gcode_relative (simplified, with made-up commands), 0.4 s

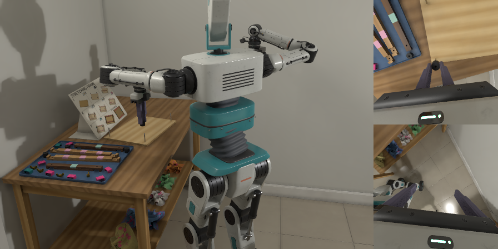R 310 -429 1077, 0 0 -100, 0 -100 0, 128. L 503 178 899, 0 0 -100, 54 -84 0, 26. Base. Camera -1196 971 1623, 78 -50 -38, -54 -84 -3

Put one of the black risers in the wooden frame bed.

T2 G91 G1 X-5.4 Y-2.8 Z-39.4 A0.0 B0.0 C0.0 S0.0
